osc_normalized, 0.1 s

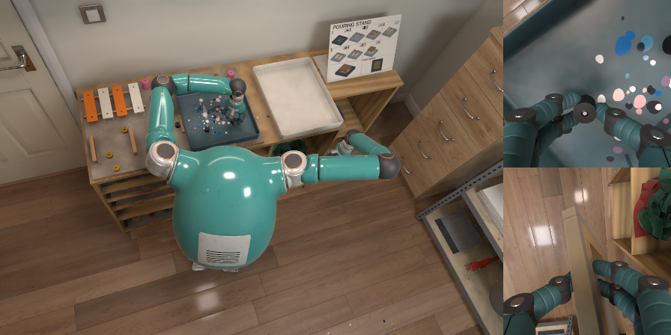R 302 -528 -14, 1 0 -100, 96 27 1, 9, tips 0 -13 144, 12 13 145, -12 12 146. L 445 -19 66, 0 0 -100, 28 96 0, 12, tips 0 15 145, 12 -14 146, -12 -14 146. Base. Camera -532 56 1476, 46 -10 -88, 2 -99 13

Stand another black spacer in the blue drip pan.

[0.000, 0.000, 0.000, 0.000, 0.000, 0.000, 0.99, 0.000, 0.000, 0.000, 0.000, 0.000, 0.000, 0.000, 0.000, 0.000, -0.002, 0.001, -0.043, 0.000, 0.000, 0.000, 1.00, 0.000, 0.000, 0.000, 0.000, 0.000, 0.000, 0.000, 0.000, 0.000, 0.000, 0.000, 0.000]
